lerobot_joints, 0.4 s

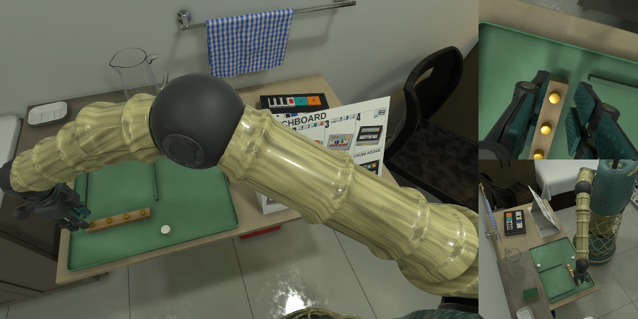R joints 118 -13 17 63 -10 -55 -22, 908 76 81, -1 0 -100, 73 -68 -1, 29. Torso joints 561. Base. Camera 367 64 800, 31 -47 -82, -83 -55 0
{"j1.pos": 118.3, "j2.pos": -12.9, "j3.pos": 16.7, "j4.pos": 63.1, "j5.pos": -10.2, "j6.pos": -55.4, "j7.pos": -21.9, "grip.pos": 26, "t1.pos": 561.0, "forward.pos": 0.0, "left.pos": 0.0, "turn_left.pos": 0.0}

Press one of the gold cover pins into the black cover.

{"j1.pos": 117.3, "j2.pos": -13.1, "j3.pos": 16.4, "j4.pos": 62.6, "j5.pos": -10.3, "j6.pos": -54.9, "j7.pos": -21.8, "grip.pos": 26, "t1.pos": 560.9, "forward.pos": 0.0, "left.pos": 0.1, "turn_left.pos": 0.0}
